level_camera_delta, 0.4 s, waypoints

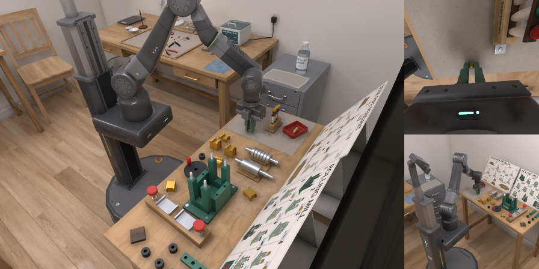R 149 734 896, 0 100 0, 78 0 -62, 12. Base. Camera 753, -5 64 77, 100 7 0

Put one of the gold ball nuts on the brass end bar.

R530419510500468500488 B500500500
